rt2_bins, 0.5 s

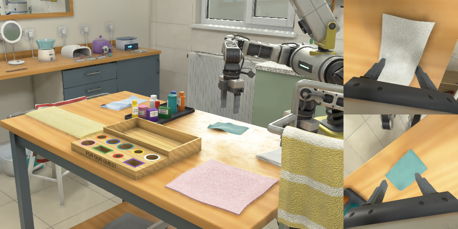R 429 25 83, 0 0 -100, -31 95 0, 75. L 297 342 28, 6 -11 -99, -48 87 -12, 80. Base. Camera 907 1517 553, -15 -94 -31, -99 16 1

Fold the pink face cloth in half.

0 128 128 128 128 128 128 81 127 130 128 147 139 128 69 128 128 128
